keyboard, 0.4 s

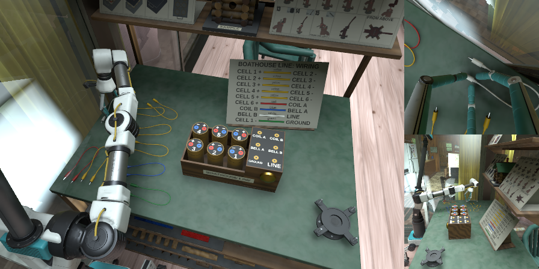R -482 959 892, -14 97 -21, 21 24 95, 21, tips 0 -17 200, 15 8 199, -15 8 199. Base. Camera 992, -3 78 62, 100 3 0

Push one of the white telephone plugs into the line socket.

> d1 f4 s1
